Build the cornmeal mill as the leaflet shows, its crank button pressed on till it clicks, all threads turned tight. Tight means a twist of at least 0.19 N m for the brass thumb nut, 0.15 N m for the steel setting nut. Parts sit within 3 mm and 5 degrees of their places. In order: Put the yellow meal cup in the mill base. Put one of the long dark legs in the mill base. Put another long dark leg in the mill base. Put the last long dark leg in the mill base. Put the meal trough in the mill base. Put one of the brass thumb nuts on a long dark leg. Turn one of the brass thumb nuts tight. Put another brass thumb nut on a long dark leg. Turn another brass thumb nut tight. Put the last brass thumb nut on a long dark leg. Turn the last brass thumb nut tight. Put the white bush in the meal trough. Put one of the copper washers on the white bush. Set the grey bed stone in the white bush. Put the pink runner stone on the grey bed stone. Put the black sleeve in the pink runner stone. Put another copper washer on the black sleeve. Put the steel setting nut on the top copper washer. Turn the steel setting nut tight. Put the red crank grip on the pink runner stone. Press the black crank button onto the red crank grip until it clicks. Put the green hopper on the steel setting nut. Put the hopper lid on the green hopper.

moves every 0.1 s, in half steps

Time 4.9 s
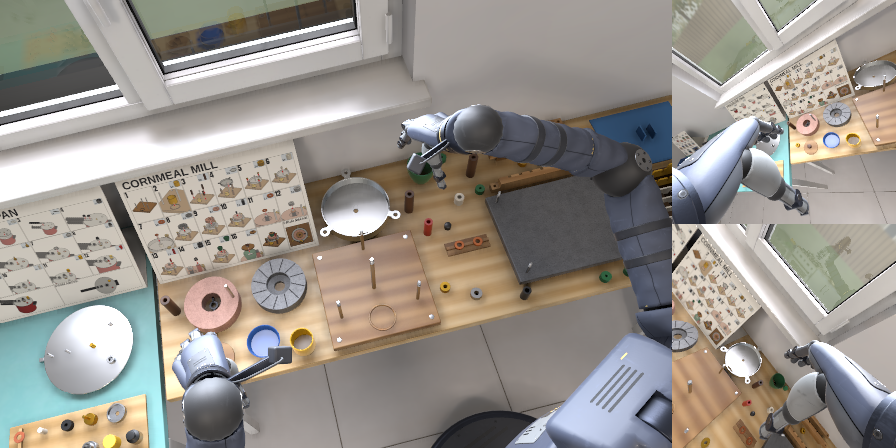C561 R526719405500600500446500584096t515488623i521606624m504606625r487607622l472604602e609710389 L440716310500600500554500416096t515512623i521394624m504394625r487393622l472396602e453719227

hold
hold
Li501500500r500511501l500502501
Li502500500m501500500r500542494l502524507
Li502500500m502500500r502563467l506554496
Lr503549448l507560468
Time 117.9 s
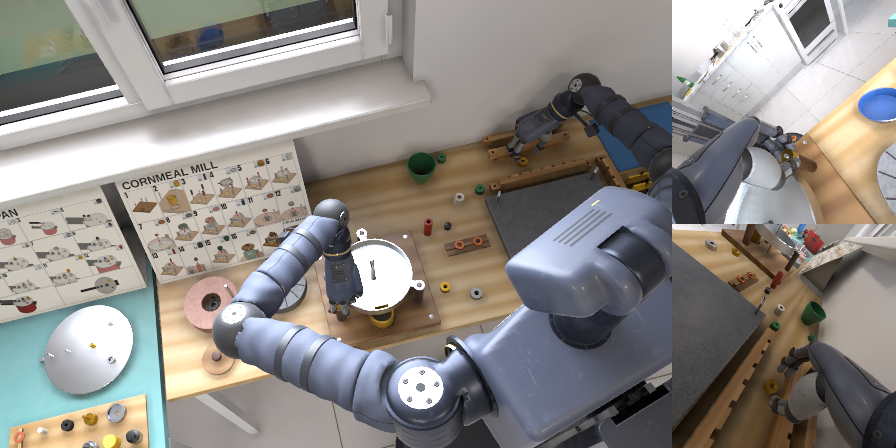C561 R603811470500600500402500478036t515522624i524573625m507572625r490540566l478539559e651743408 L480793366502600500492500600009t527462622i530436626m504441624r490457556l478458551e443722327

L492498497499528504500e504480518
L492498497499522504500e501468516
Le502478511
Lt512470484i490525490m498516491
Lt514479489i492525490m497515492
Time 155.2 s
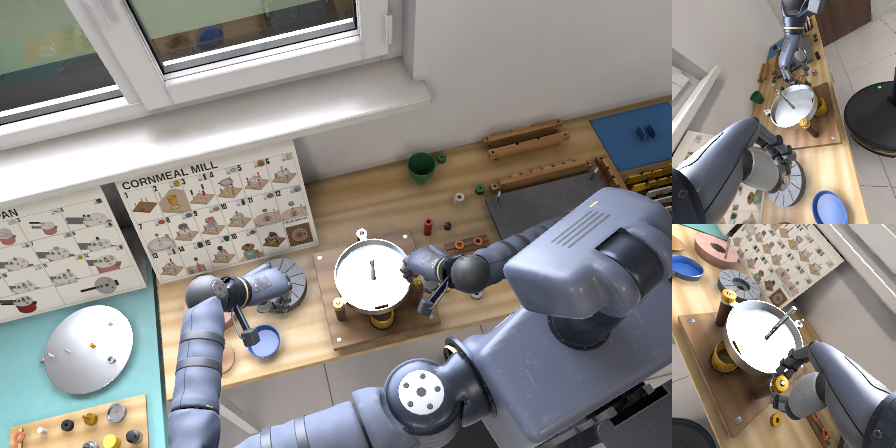C561 R525792375500600500433500574031t515524624i525570625m507570625r490542557l478541552e609772392 L451770356500600500421500439000t515461620i525449626m505450625r490457555l478458550e437707267

Rt500496500i499503500r500498507l501498506 Li500499500r500501503l501501503
Rl500500504 Lt502486495i497509496m500508496r500501504l501502504
Rr500500503l500500503 Lt504470486i495516492m499515490l500501502
Rr500500502l500500502 Lt505467482i494517491m499517489r499500500l500500499
Rr500500502 Lt504478489i498513494m499511493r500499497
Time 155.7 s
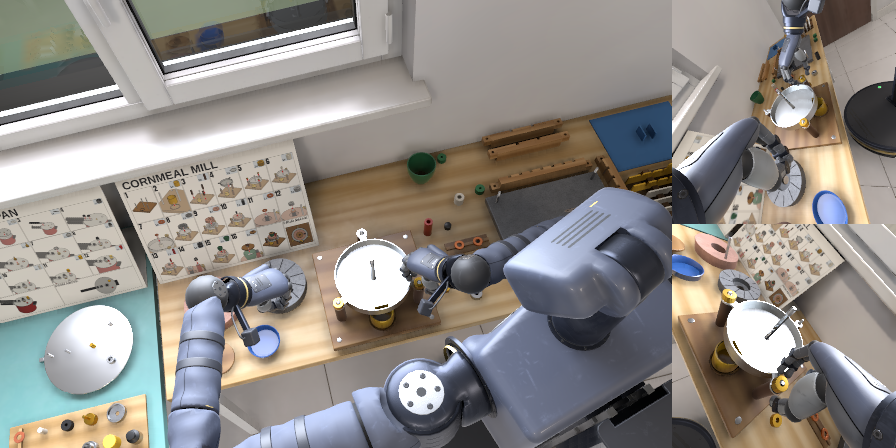C561 R525792375500600500433500574034t515522624i524571625m507571625r490541564l478540558e609771392 L451770356500600500421500439000t515456619i520451625m506453623r490458558l478459552e437707267

Lt503486493i502510496m498507496l500499498
Rr500500502l500500501 Lt501495497i502505498m498503498r500499498l500499498
Rr500499501 Lt500503500i502501500m500499501r500499498l500499498
R500500500500484500500l501499501 Lt499510503i501497502m502495503r500499498
R500500500500460500500e529476536 Lr500500501l501500501
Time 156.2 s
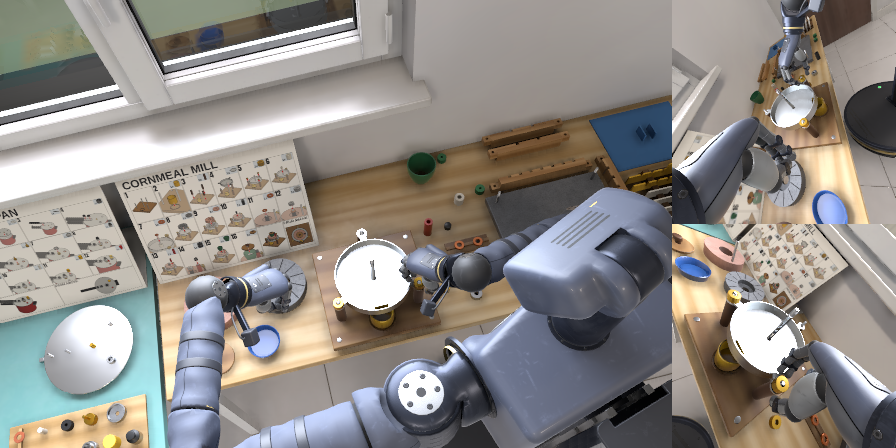C561 R525792375500600500426500568034t515522624i524571625m507571625r490540566l479539559e610771393 L451770356500600500421500439000t514461620i525449626m505451625r490456555l478458550e437707267

R502500501500434500500 Lt499506502i500499500r500502503l501501503
R503500502498412499500 Lt502486495i497508497m500507496r500502504l501502504
R502500504498402499500 Lt504470485i495514492m499515490
R500498503499400502500 Lt505466481i495515491m499517488r499500500l501500500
R500498500499400502500 Lt504477488i497511494m499511493r500499497l500499498
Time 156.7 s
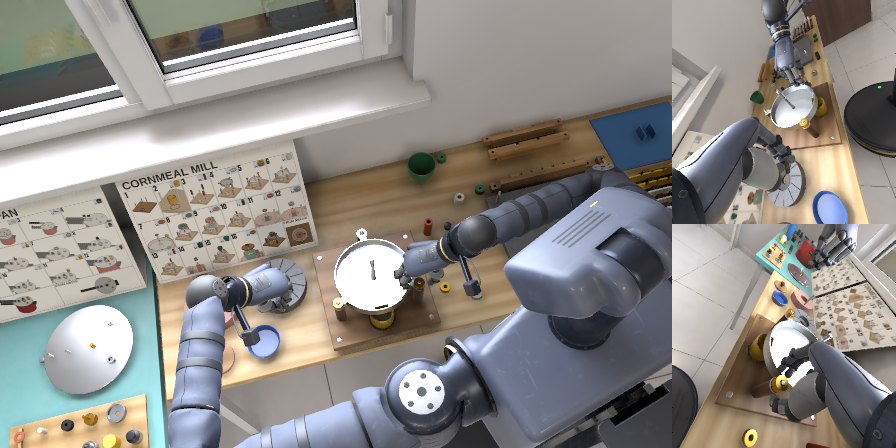C561 R525793375501600501401501490035t515522624i524572625m507571625r490540566l479539560e621756409 L451769356500600500421500439000t514456619i522453624m506453623r490458558l479459553e437707267

R502500501497402500500 Lt502486493i499507497m498507496
R500498503497404500500 Lt501494497i502504499m498503499l500499498
R498498503497406500500 Lt500503500i504500500m500499500r500499498l500499498
R496500502497404500500 Lt499509502i501496501m502496502
R497500500497400500500 Lr499500501l500500501
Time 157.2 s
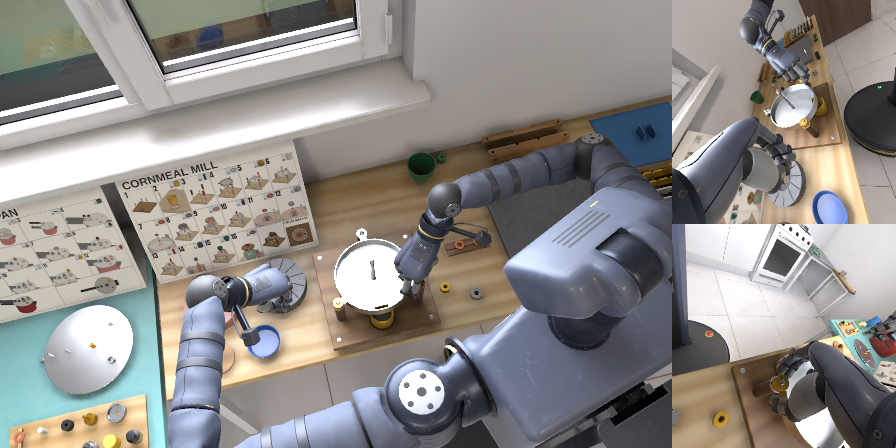C561 R525793375500600501447501415034t515522624i524572625m507571625r490540566l479539560e613742418 L451770356500600500421500439000t514461620i524450625m505451625r490457555l478458550e437707267

R498498499498400499500 Lt499506502r500501503l501501503
R498498499500400500500 Lt501489497i498506498m500506497r500502504l501502504
R500500500500400500500 Lt504473488i496515493m499513491r500501502l501501502
R500500500500400500500 Lt506466481i494518490m499517488r499500500
R498498499501398498500 Lt504477488i495509495m498513492r500499497l500499498
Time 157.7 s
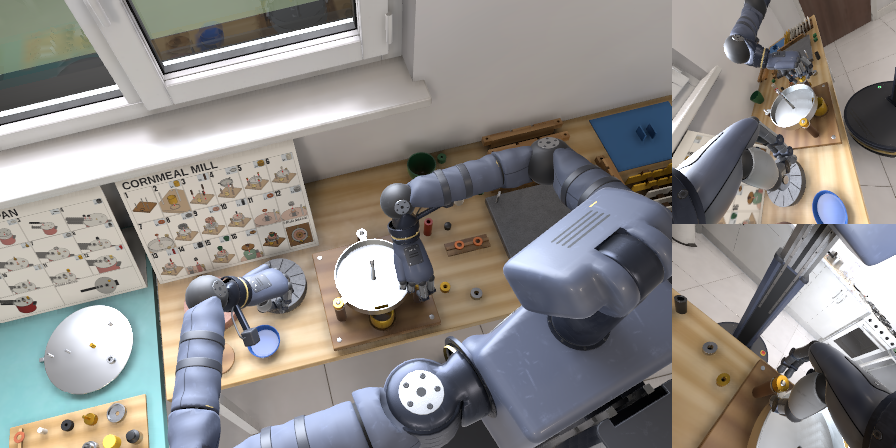C561 R525792375499600499538500407034t515522624i524572625m507571625r490540566l479539560e590739415 L451770356500600500421500439000t515455619i524456623m507452624r490458558l479459553e437707267

R498500499501398498500e411472472 Lt502485493i497504498m497509495
R500500500501408498500t500508500i500493500m500493500e425462477 Lt501494497i498501500m498505498l500499498
R500498500501424498500t500506500i500495500m500496500 Lt500502500i499497502m499501500r500499498l500499498
R500498500503448500500t501516496i499493498m499493498r500500499l500500499 Lt500511503i500496502m502496502r500499498
Rt500504500i500495500m500495500r500500501l500501500 Lr500499500l501500500
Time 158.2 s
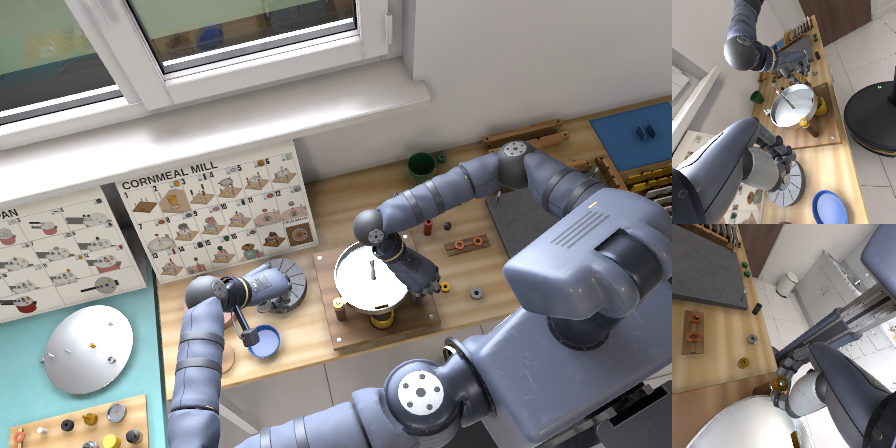C561 R524792375500600500588500452020t515531624i523565625m506565624r490540565l479539559e573732409 L451770356500600500421500439000t515459620i525450626m505451625r490457555l478458550e437707267

R502500501500498500500t500498501i500499501 Lr500501503l501501502
R502500501500504500500t501510497i500496499m500496499r500500499 Lt500497499i499502499m500502499r500502504l501502504
R502502501500516500500t503528489i498489496m499490495r500500497l500500498e502490507 Lt502480492i497510495m499510494
R500502500500540500500t505540479i498482493m499483491 Lt505467483i495516491m499517489r500500501l500500501
R502500501500564500500t505538480r500500497l501500497 Lt505470484m500514491r500499498l500499498
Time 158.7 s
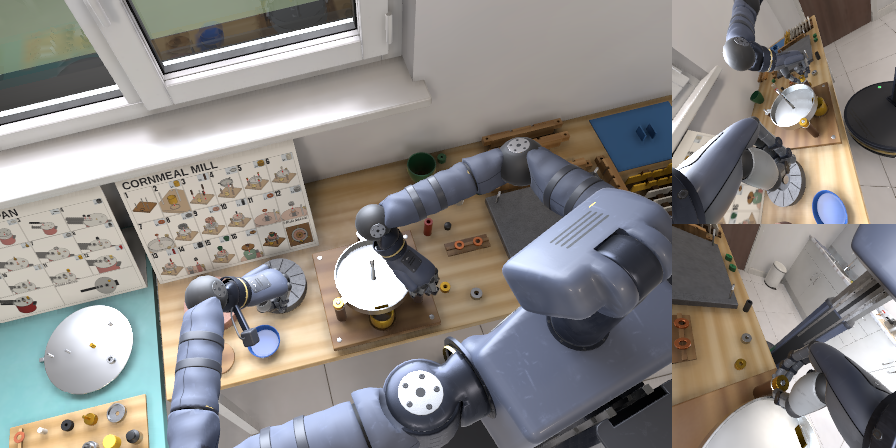C561 R524792375500600500576500435016t515533623i524563625m506564624r490540564l479540558e575731410 L450770356500600500421500439000t514455619i522453624m504454622r490458559l479459553e437707267

R503500500500586500500t505538481i497481493m499481491r500500497e563516529 Lt504481491i497509495m501508496
R504498501500600500500r500500497l501500498 Lt502490495i500507497m499505497r499499497l500499498
R503500500499604502500r500500497l500500498 Lt499498498i500503499m498501499l500499498
R503500500499606502500 Lt498507501i499497501m499497501r500499498
R503500500500606500500t504536482i497482493m500482492r500501497l500500498 Lt498510503i500496502m501495503r500499499
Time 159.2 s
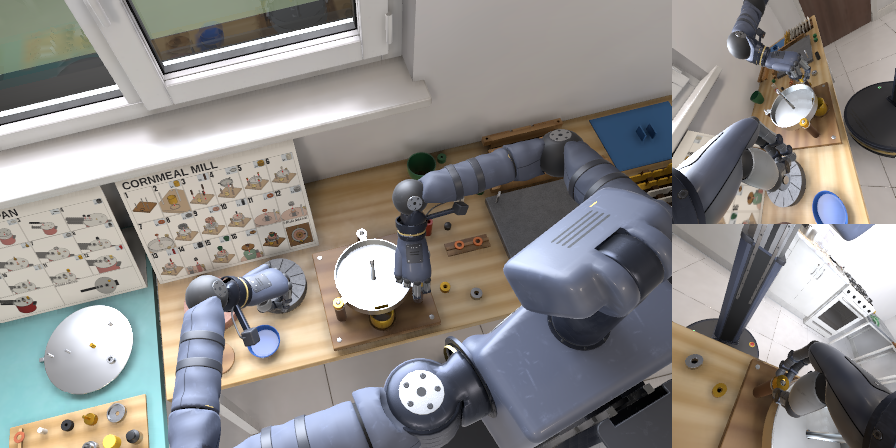C561 R525792375500600500492500400015t516533623i524564625m505563624r490540559l479540554e596736418 L451770356500600500421500439000t515457619i525451625m505453623r490457555l478458550e437707267

R501500498500604500500t504535483m500483492l500501498 Lr500500501l501501502
R501500498499602502500 Li500500501r500501503l501501503
R500500500500598503500t504534484i498483494m500484493r499501498l500501498e572498506 Lt501489496i498508497m500506497r500502504l501501504
R500500500500592500500t503533484 Lt504473487i495515492m499514491l500501502
R500500500500588500500r500501499 Lt506466481i494517490m499517488r499500500l500500499
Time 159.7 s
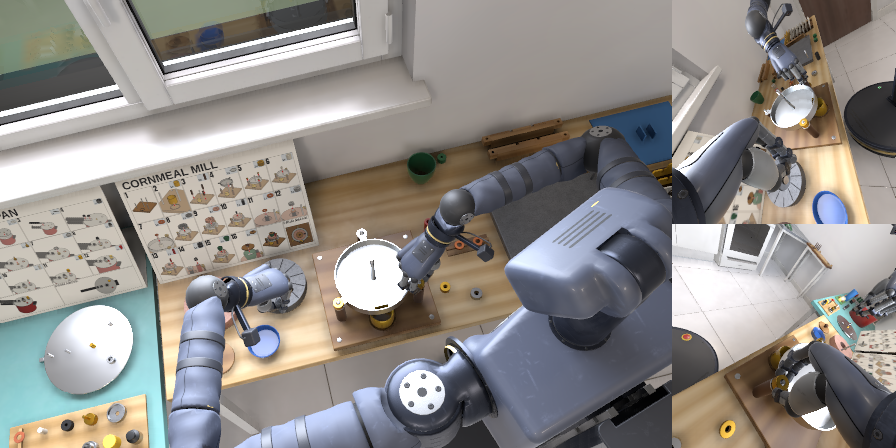C561 R525792375501600500416501446015t516533623i524564625m505563624r490541556l478541551e616738419 L451769356500600500421500439000t515457619i525456623m507452624r490459559l478460554e437707267

R500500497500588500500r500502499l500501499 Lt504476487i495510494m498513491r500499497
R500500497500590500500t502532485m501485493 Lt502485493i497505498m497508495l500499498
R498500499500594500500 Lt502493497i500503499m497505498r500499498l500499498
R498500499500600500500 Lt501502500i502500500m500501500r500499498l500499498
R498500499503604500500t502531486i497484494 Lt500510503i501496502m502496503r500499498l500499498
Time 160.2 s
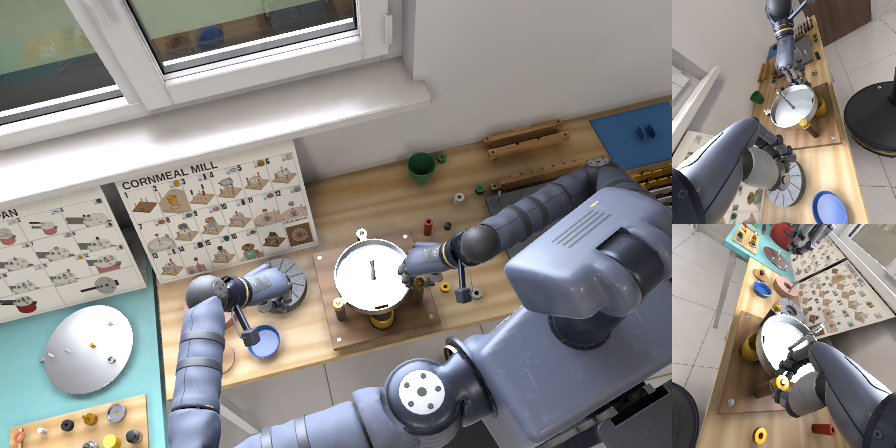C561 R525792375500600499405500531016t516533624i524564625m506564625r490543556l478542551e619754411 L451769356500600500421500439000t514456619i525452624m504453624r490457555l478458550e437707267

R497500500503606500500m499485493 Lm502496502r500499500l501500500
R497500500501596498500t503530486e429560438 Lr500501502l501501503
R499500502501578498500t502529488i498486495m499486494 Lt501494498i498504498m500504497r500502504l501502504
R499500502501550498500t501515495i499493498m500493497 Lt503477490i496512494m500512492
R500500503501522498500t500499500i500501500m501500500 Lt505466481i494518490m499518488r500500501l500500501
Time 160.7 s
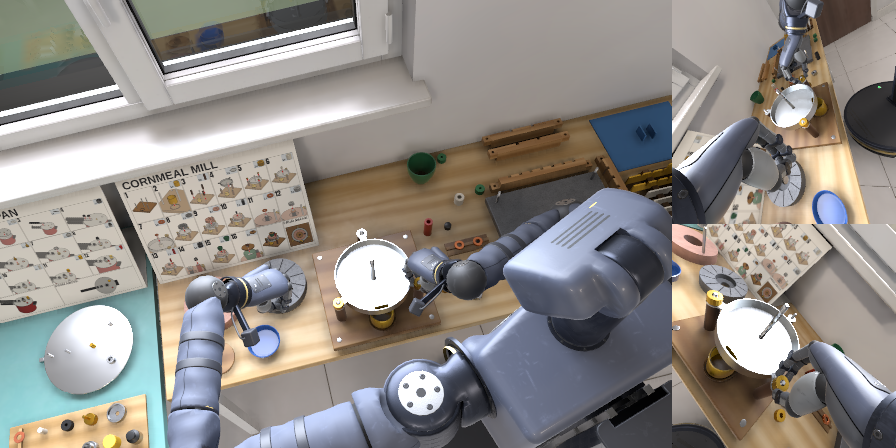C561 R525792374499600500446500584017t515532624i524563625m506564625r490543556l478542551e605768396 L451770356500600500421500439000t515456619i524454624m506453623r490459559l478460553e437707267

Rt500499500i500502500m501502500 Lt504473485i495513493m498513491r500499498l500499498
Rt500498500i500503500m500503500 Lt502483491i497508496m498509494
R500500500t500498500i500504500m500504500 Lt501491496i499505498m498505498r500499497l500499498
Rt500492499i500507500m500506500r500498502l500499502 Lt499499499i500501500m497501500l500499498
R500500500t500492500i500504500m500504500r500499503l500499503 Lt499508502i500497502m497497502r499499498l500499498
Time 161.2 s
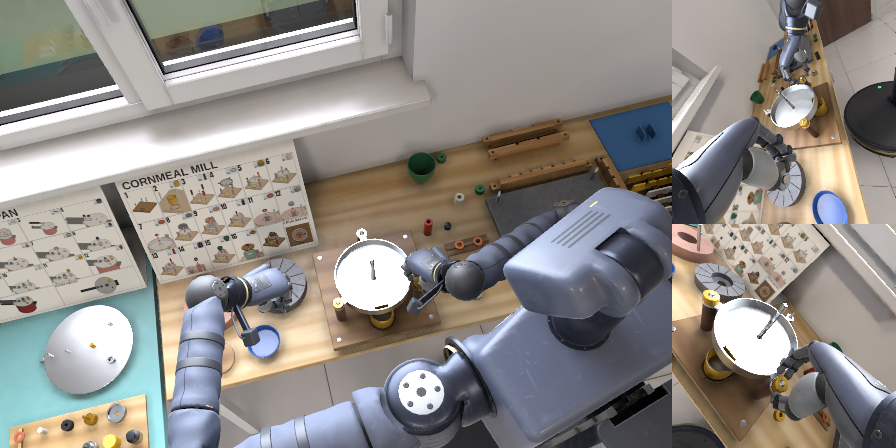C561 R525792375500600500447500584030t515525624i524570625m507570625r490542557l478542552e604768395 L451770356500600500421500439000t515456619i525451625m505452624r490457555l478458550e437707267

Rt500495500r500498507l500499503 Lt499509502i501497501m500496502r499499499l500500499
Rl501498505 Lm500497502r500501502l501501502
Rl501499503 Lt500495499i499503499m500503499r500501504l501502504
Rr500500502l500500503 Lt503477491i496512495m500512493r500501504
Rr500500502l500500502 Lt505465481i494518490m499518487r500500501l500500501
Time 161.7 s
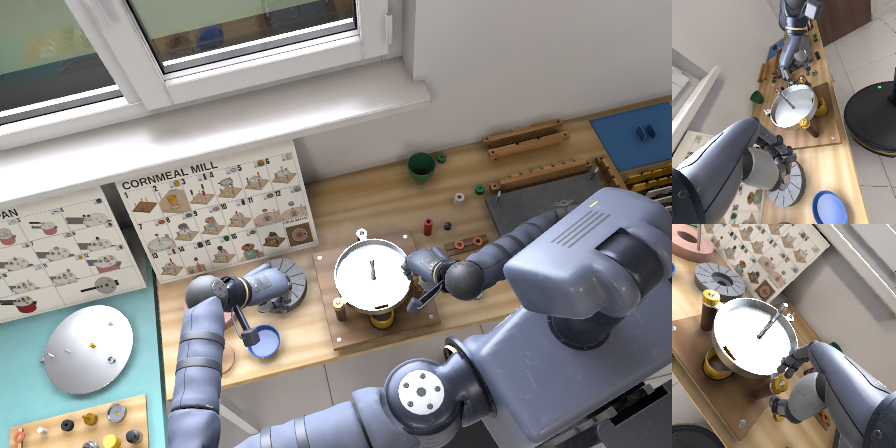C561 R525792375500600500446500584034t515522624i524571625m506571625r490540564l478540557e604768395 L451770356500600500421500439000t515455619i525454624m504454623r490458559l478460553e437707267

Rr500500502 Lt504474486i495513493m499513491r500499497l500499498
Rr500500502 Lt502486492i497508496m500508495r500499497
Rl501500501 Lt501494496i501508497m498503498l500499498
R500500500500484500500 Lt499501499i502505499m498499501r500499498l500499498
R500500500500460500500l500499501e528476533 Lt497510502i500498501m499495503r500499498l500499498
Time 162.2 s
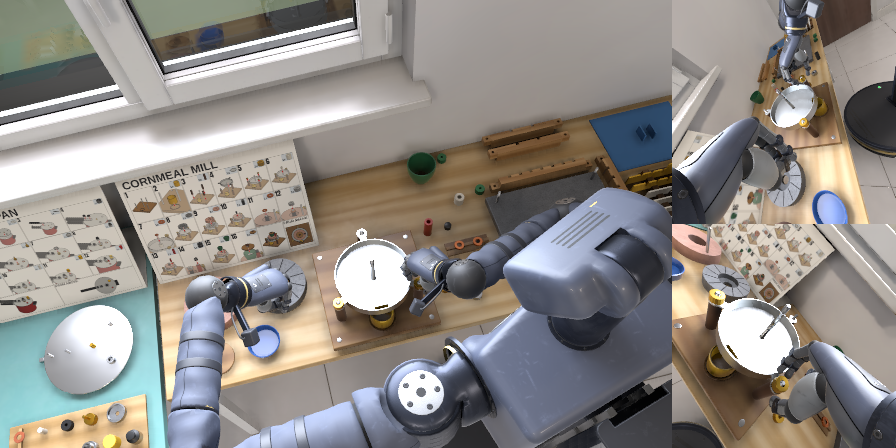C561 R525792375500600500439500579034t515522624i524571625m506571625r490540566l479540559e604768396 L451770356500600500421500439000t516454618i525451625m504454623r490457555l478458550e437707267

R502500501500436500500l500499501 Lt498511503i500497501r500500499l501500500
R503500502500414500500 Lm500495503r500501502l501501502
R503500502498402499500 Lm500498501r500502504l501501504
R502500501498400499500e551422562 Lt502485495i498505498m499507496r500501504l501501504
R500498500499402502500 Lt504470486i495513493m499515490l500501502
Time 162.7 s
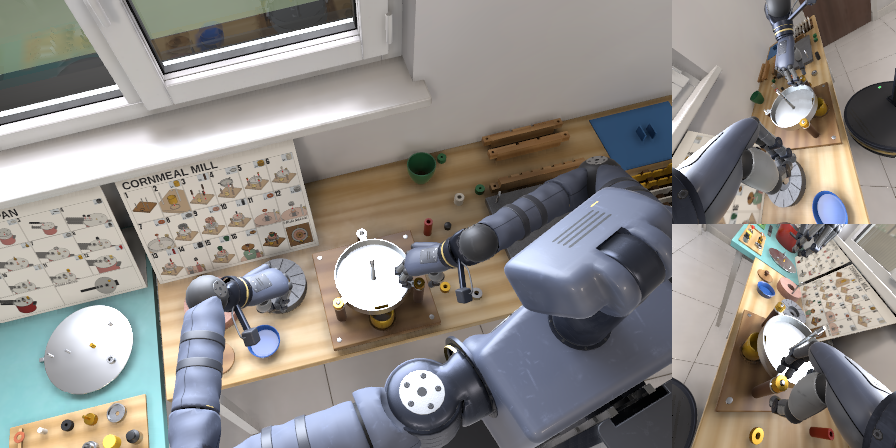C561 R525793375501600501400501508035t515522624i524572625m506571625r490540566l479539560e618753411 L451769356500600500421500439000t514459620i523454624m504453624r490458559l479459554e437707267

R500500500497404500500 Lt505467482i495515492m499517489r500500499l500500499
R500500503497408500500e493416544 Lt504478488i497510494m499511493r500499497
R499498504497412500500m500501501 Lt502486493i501506497m497507496l500499498
R499498504497416500500 Lt501494497i502503499m497503499r500499498l500499498
R499498502497416500500 Lt500503500i502498501m499499501r500499498l500499498
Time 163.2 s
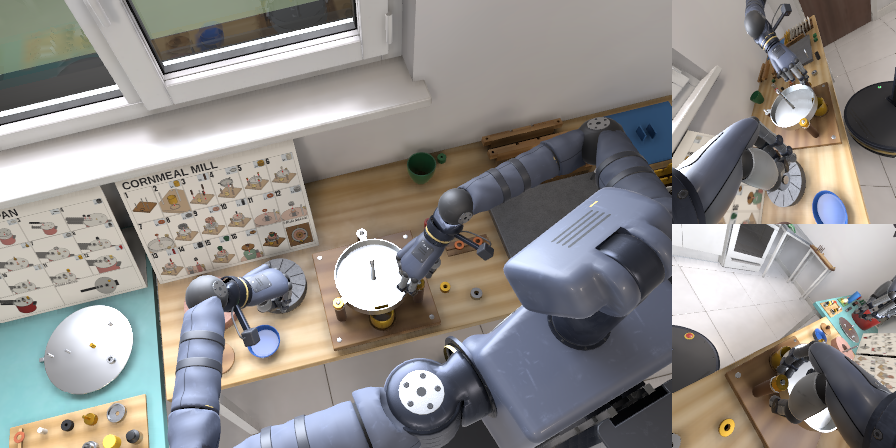C561 R525792375501600501428501431035t515522624i524571625m506571625r490540566l479539560e615733421 L451770356500600500421500439000t514455618i525452625m503453624r490457556l478458551e437707267

R498500499499414502500 Lt500510503i501495502m502495503r499499498l500499498
R498500499499408502500 Lr499500501l501500501
R498500499500402500500 Lt499503501i500501500m501499500r500501503l501501503
R497498500500400500500 Lt502483493i497510495m500509494r500502504l501502504
R497498500500400500500 Lt504469484i494517491m499516489r500501502l501501502
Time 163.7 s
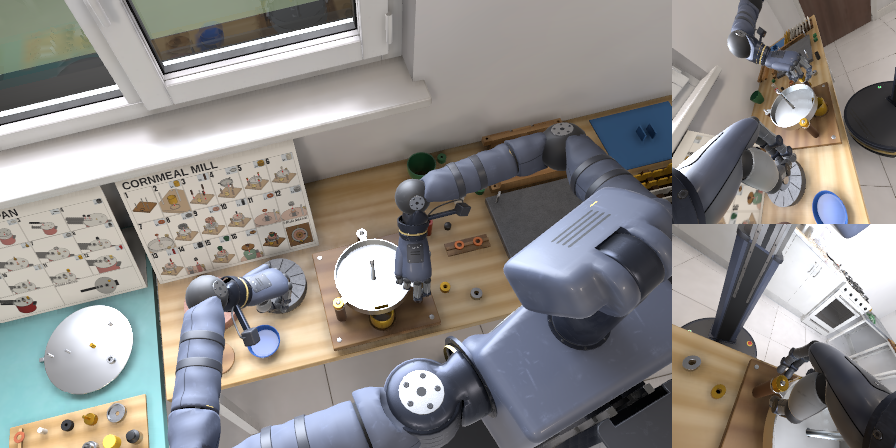C561 R525792375499600500508500400035t515522624i524571625m506572626r490540566l479539560e596733419 L451770356500600500421500439000t514456619i524454624m504453623r490458559l478459553e437707267

R498500499501402498500e407484475 Lt505471484i495514492m499515490r500500499l500500499
R501502498501400498500 Lt503482491i497510496m499510494r500499497
R500500500501400498500 Lt501490495i500507497m498506497l500499498
R500500500503402500500t500502501i500499501m500497500 Lt499497498i500503499m497502499r500499498l500499498
R500500500503414500500t500510501i500490501m500489500 Lt497506501i499496501m498498501r500499498l500499498
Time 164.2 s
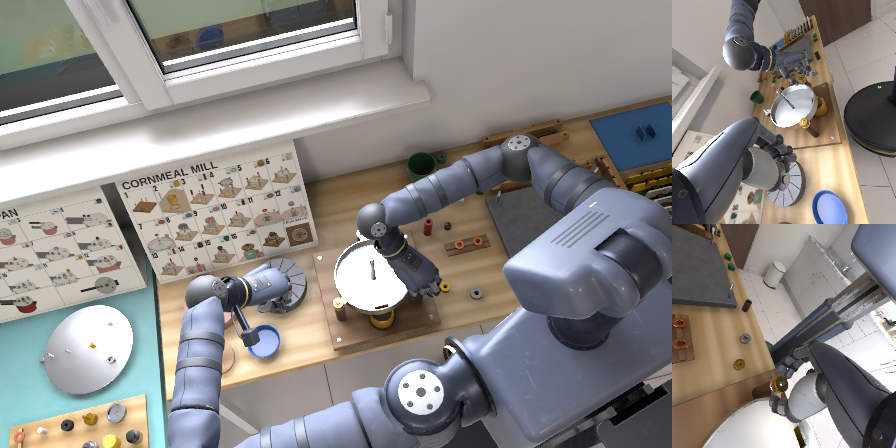C561 R524792375499600499584500446032t515523625i524570626m506570626r490540566l479539560e575729411 L451770356500600500421500439000t515455618i525453624m504453623r490457556l478458551e437707267

R500500500503430500500t500509500i500492500m500492500 Lt498510503i501495502m501496503
R500500500503460500500t500511497i499494498m500494498r500500499l500500499 Lr500500501l501500501
Rt502523492i498489496m499489495r500500497l501500498 Lt499503501i499501500m500499500r500501504l501501503
R500500503500502500500t504535484i497482493m499482491l501500497 Lt502483493i496511495m499509494r500502504l501502504
R500500503500508500500t505539480i497480492m499480490r500500497 Lt505468484i494518491m499516489r500501502l501501502
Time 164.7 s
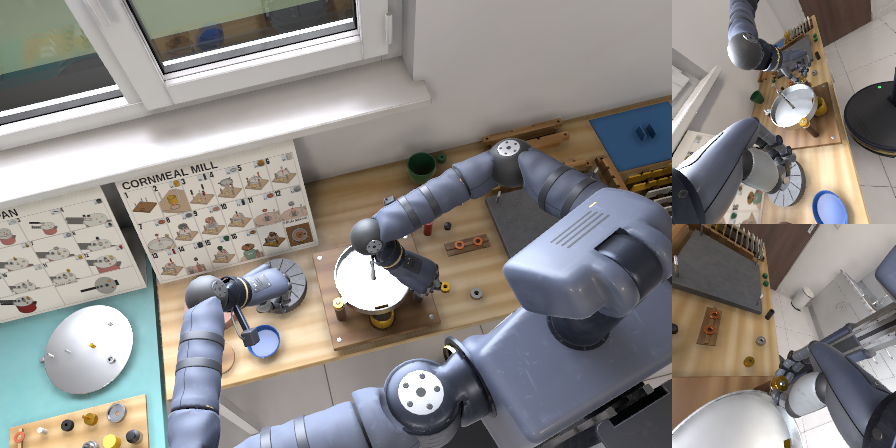C561 R524792375500600500594500467016t515532624i524563625m506562625r490540563l479539557e569728408 L451770356500600500421500439000t514457619i524454624m503454623r490458559l479459553e437707267

R502500501500526500500i497480492r500500497l501500497 Lt505470484i495515492m500515490r500499499l500499499
R502500501500550500500t505538481m499480490r500500497 Lt503482491i497510495m501509494r500499497l500499498
R502500501500574500500t505537481r500500497l501501498 Lt501490495i500507497m499506497l500499498
R503500502500592500500t505534483i496482493m500482491r500500497l500500498e564516532 Lt499498498i500502499m498502499r500499498l500499498
R504500501500602500500t504531486i496483494m502484493l500500498 Lt497507502i500497502m499498502r500499498l500499498
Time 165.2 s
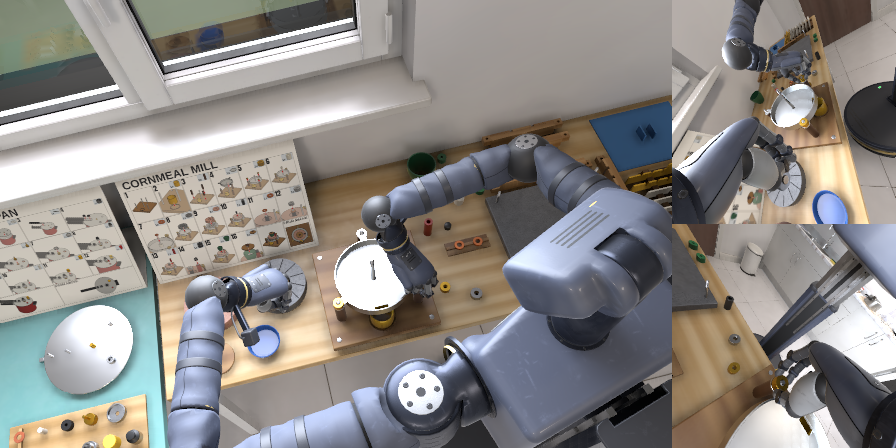C561 R524792375500600500557500418014t514533623i525562625m504561624r490540559l479539554e578732413 L451770356500600500421500439000t515455618i525453624m504453623r490457556l478458550e437707267

R504500501500604500500t504529487i496484494m502486493r500501498l500501498 Lt498511503i501495502m501496503r499499498
R504500501500604500500t504527489i496485495m501486494e595514529 Li501497501r500501501l501501501
R504500501502606501500t504525490i497486495m501488494l500501499 Lm500498501r500501503l501502503
R503500500502606501500t504523491i497487495r499501499l500501499 Lt501490497i498506498m500505497r500502505l501502504
R503500500499604502500t504522492m501488495 Lt504473489i495514494m499513492r500501503
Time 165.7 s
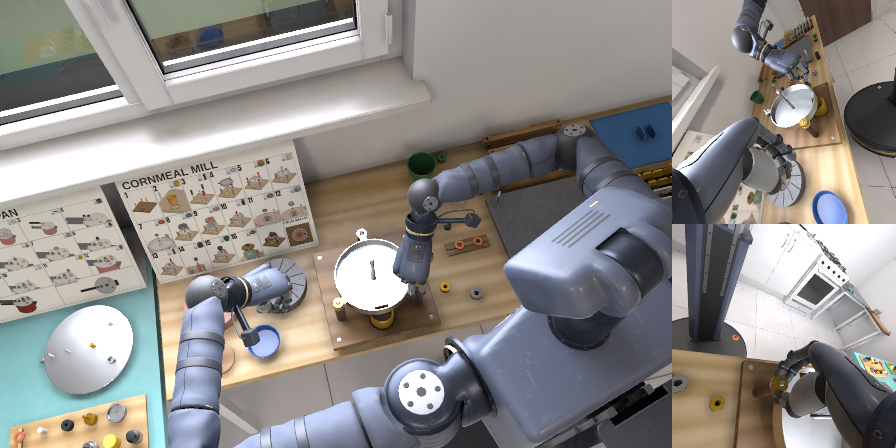C561 R525792375501600501463501407015t515532624i524563625m506562625r490541557l479541552e603735419 L451770356500600500421500439000t514459620i525452625m505452625r490458559l479460553e437707267

R503500500499600502500t504523491r500501499l500501499 Lt506465481i493518490m499517488r499500500l500499500
R504500498500596500500t503526490i497485495m500486494r500501499e569526493 Lt504475487i495511494m497513491r500499497l500499498
R502500497502596501500t503528488m500485493r500502499e564572467 Lt502484492i497505497m497510494
R501500498502598501500t504530487i497483494m500484493e550596448 Lt502493496i500504499m497506497r500499498l500499498
R501500498502602501500 Lt501501499i503501500m497502499r500499498l500499498
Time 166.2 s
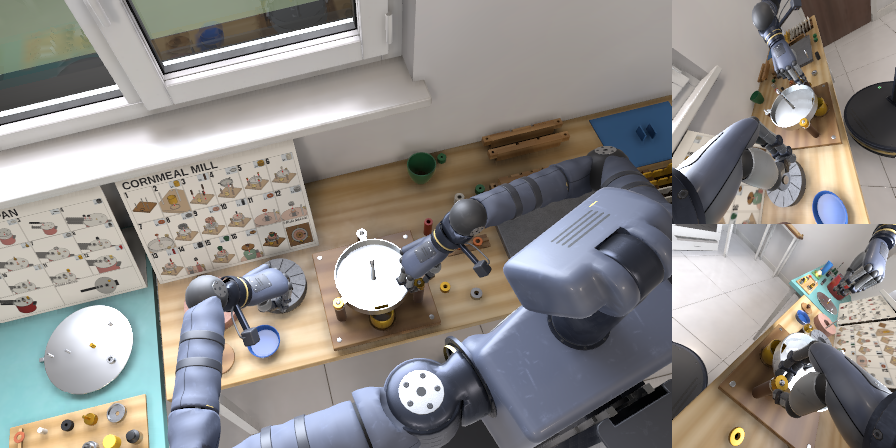C561 R525793375501600500404501473015t515532624i525563625m506563625r490543556l478542551e621748414 L451770356500600500421500439000t514455619i524453624m505451624r490457556l478458551e437707267

R501500498502604501500t504529488i497484494 Lt500510502i501496502m499498502r500499498
R501500498502604501500t504528488 Lr500499500l501500500
R500500497500606500500 Lm501498501r500501502l501501502
R498500499500596500500t504527489i496485495m499486493 Lt502488496i498506498m500506496r500502504l501502504
R498498499501578498500 Lt504471487i495515493m499514490r500501503l500501503
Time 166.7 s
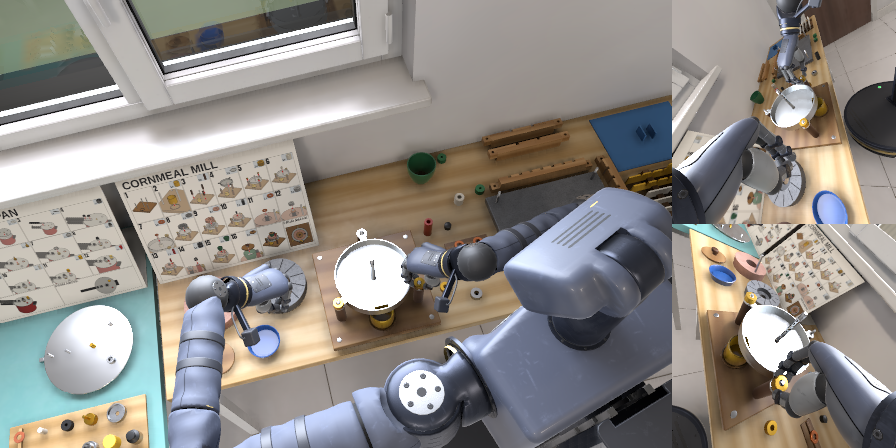C561 R525793375500600499421500561016t515532624i524563625m506562625r490543556l478542551e615768398 L451769356500600500421500439000t515458619i524452625m505452624r490458558l479459553e437707267

R498498499503554500500t502514496i498493498m499493497 Lt505466482i494518490m499517488r499500500l500500501
R500498500503526500500t499500500i501500500m501500500 Lt504478489i498514493m498511493r500499497l500499498
R500498500t500499500i501501500m501502501 Lt502485493i502510495m497507496
Rt500498500i500503500m501503500 Lt501494497i502505498m497503499l500499498
Rt500497500i500503500m500504500 Lt500502500i503501500m499499501r500499498l500499498
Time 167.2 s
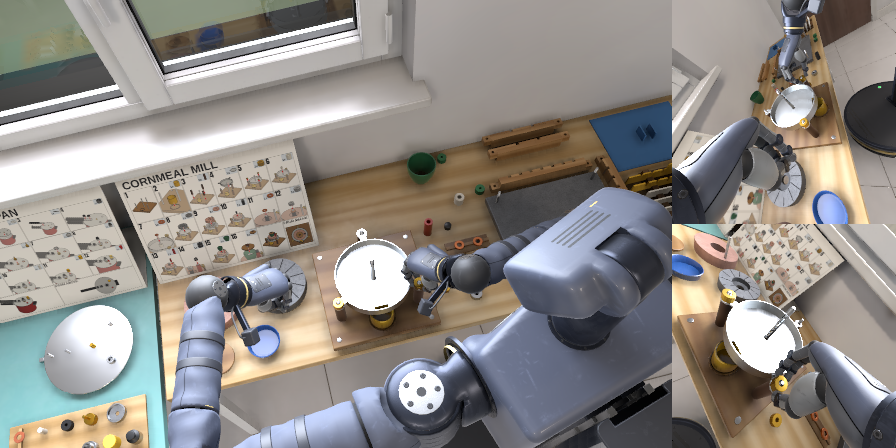C561 R525792375500600500433500574021t515529624i525565625m507565625r490543556l478542551e609772392 L451769356500600500421500439000t515455619i525452625m503454623r490457556l478458551e437707267

Rt500493500i500508500m500507500r500499502l500499501 Lt499510503i500496502m502495503r499499498
Ri499506500r500497503l501497503 Lr499500500l501500501
Rr500499505l500498505 Lr500501503l501501503
Rr500499503l500499503 Lt501488496i498508497m500507496r500502504l501502504
Rr500500502l500500502 Lt504472486i495516492m499514490r500501503
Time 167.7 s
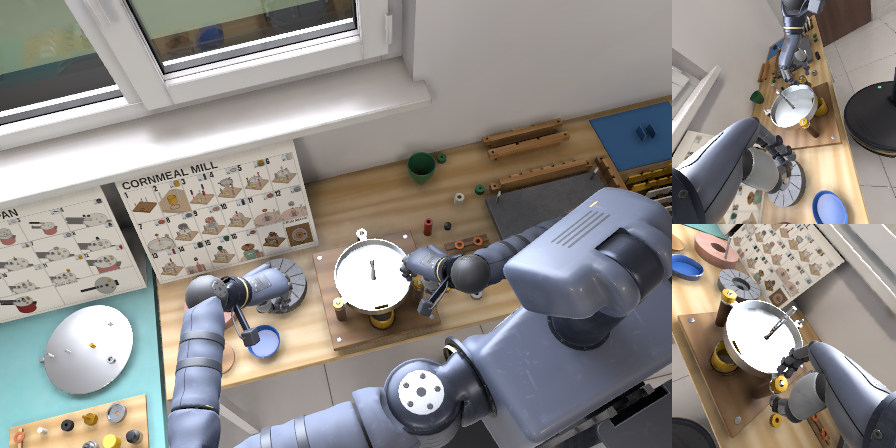C561 R525792375500600500433500574034t515522624i524572625m507571626r490541561l478539555e609772392 L451770356500600500421500439000t514458620i524453625m505452624r490458558l478459553e437707267

Rm499500500r500500502l500501503 Lt505466481i494518490m499517488r500499500l501500500
Rr500500502 Lt504477488i497512493m498512492r500499497l500499498
Rr500500502 Lt502485493i501509496m497507496
Rr500500502l501500501 Lt501494497i501504499m498503499r500499498l500499498
Rr500500502 Lt500503501i501500501m500499501r500499498l500499498
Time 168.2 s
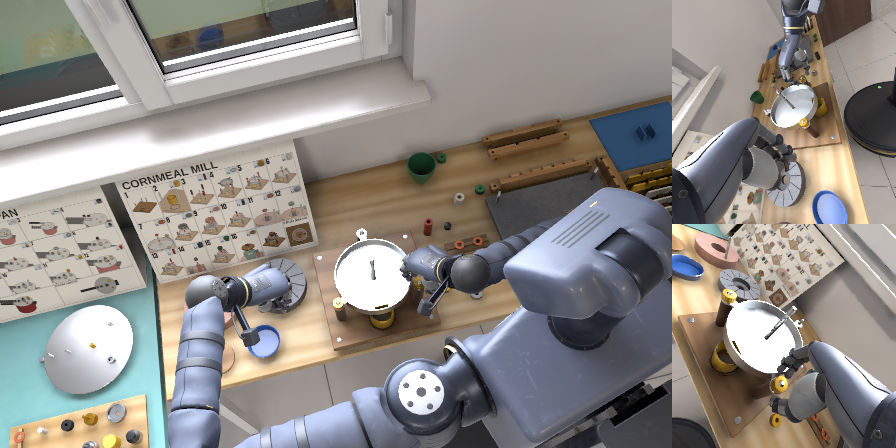C561 R525792375500600500433500574034t515522624i524572625m506571626r490541564l478540558e609772392 L451770356500600500421500439000t515454618i525452625m503454623r490457556l478458551e437707267

R500500500500486500500r500500502 Lt499511503i500496502m502495503r500499498
R500500500500462500500l500499501e528476533 Lr500500501l500500501
R502502501500436500500r500499501 Lr500501503l501501503
R503502502498414499500 Lt501488496i498507497m500507496r500502504l501502504
R503500502498404499500 Lt504472487i495514493m499515491l501501502
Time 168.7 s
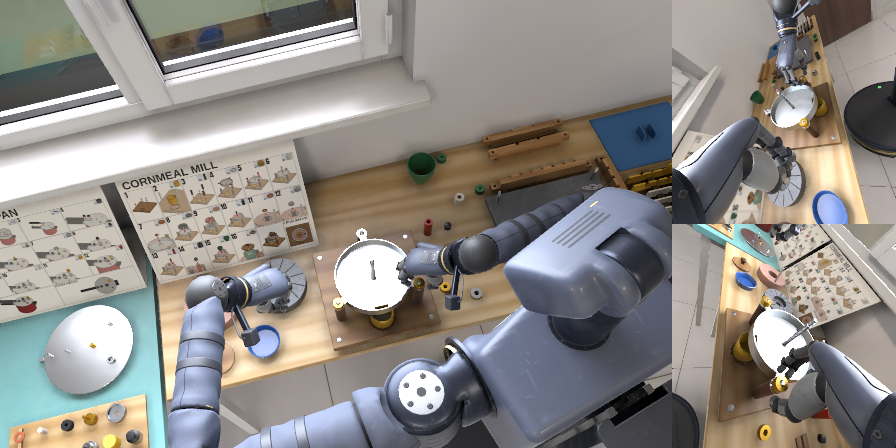C561 R525793375501600501404501529034t515522624i524572625m506571625r490540566l478539559e617764401 L451769356500600500421500439000t514459620i524454624m505452624r490458558l478459553e437707267

R502500501497400500500 Lt505467482i495516491m499517488r499500500l501500500
R500500500497400500500 Lt504476488i497510494m498512492r500499497l500499498
R502500501497402500500i500498500 Lt503485492i499506496m497507495
R500500503497404500500 Lt502493496i503504498m497503498l500499498
R500500503497404500500 Lt502502500i505501500m500499500r500499498l500499498
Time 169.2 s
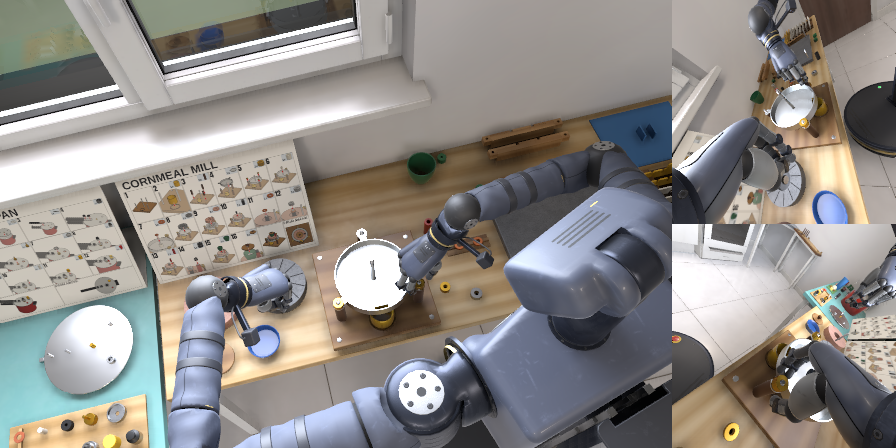C561 R525793375501600501419501441034t515522624i524571625m506571625r490540566l478539559e619746415 L451770356500600500421500439000t514455618i524453624m503453623r490457556l478458551e437707267

R499500502497404500500 Lt500510503i502496502m502496503r499499498
R497500500499402502500m501501500 Lr499500500l500500501
R498500499500400500500 Lm501498501r500501503l501501503
R498498499498400499500 Lt501491497i498506498m500505497r500501504l501502504
R498498499498400499500 Lt504474489i495514494m499513492l501501502
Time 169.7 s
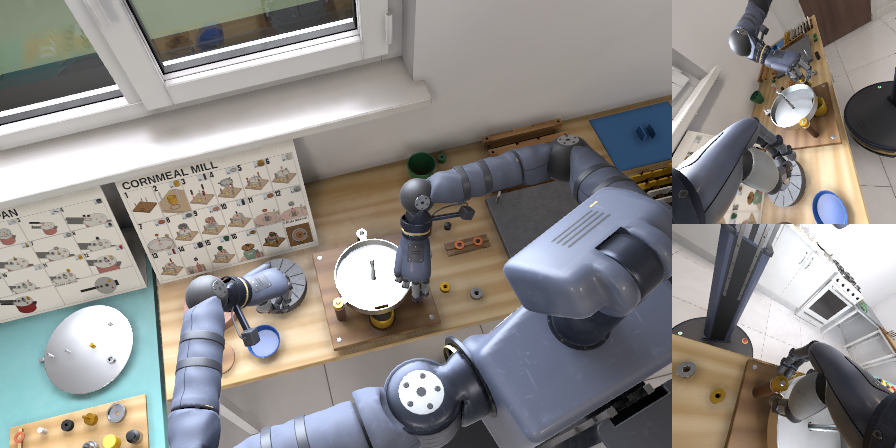C561 R525792375499600500499500400034t515522624i524571625m507572625r490540566l478539559e600740417 L451770356500600500421500439000t515459620i525452625m505452624r490458558l478459553e437707267

R498500499500398500500 Lt505466482i494518490m499517488r500500501
R500500500501398498500 Lt504476487i495512493m497513491r500499497l500499498
R500500500501400498500e413472474 Lt502484492i497507496m497508495
R500500500503406500500t500506500i500493500m499493500e423466476 Lt501492496i501505498m497504498l500499498
R500500500503422500500t500505500i500496500m499496500e440466481 Lt500501500i502501500m499500500r500499498l500499498
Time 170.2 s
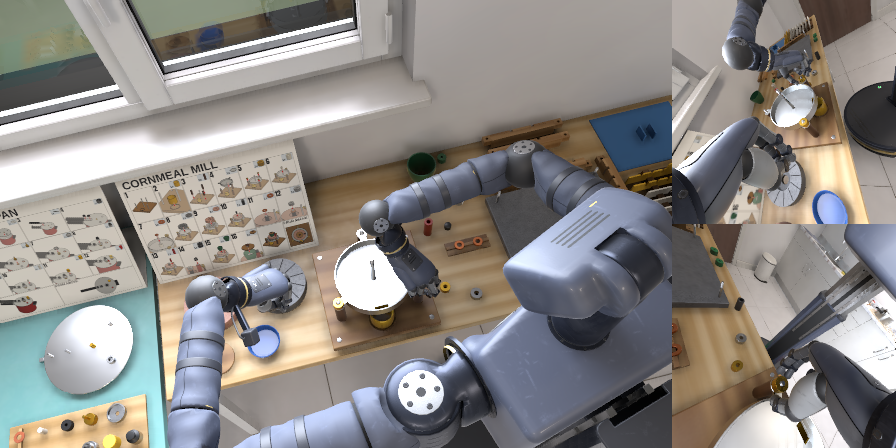C561 R524792375500600500578500438028t515525624i524567626m506568626r490540566l478539559e577734411 L451770356500600500421500439000t515454619i524452624m503453624r490457556l478458551e437707267

R500500500501444498500t501514497i499493498m499493498r500501499l501500499 Lt499510503i501496502m502496502r500499498
Rt500504500i500494500m500495500r500500501l501500500 Lr499500500l501500500
R500500500500498500500t500497500i500496500r500500501 Lt499508502r500501502l501501502
Rt500504499i500498499m500498499 Lt501492497i498506498m499505498r500502504l501502503
R502500501500514500500t502522492i498492496m500492495r500500498l500501498e507494508 Lt504475488i495514493m499513492
